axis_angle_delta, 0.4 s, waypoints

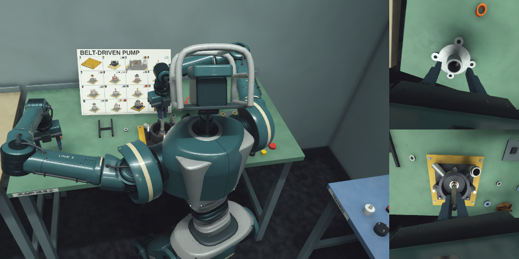R 401 -62 148, 0 0 -100, -8 -100 0, 12. L 493 381 83, 1 0 -100, -16 -99 0, 59. Base. Camera -550 465 1082, 59 -44 -68, -54 -84 7

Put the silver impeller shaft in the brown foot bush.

right position: 0.0 0.0 -0.5; gripper: 2.7
left position: 0.0 0.0 0.0
base: 0.0 0.0 0.0
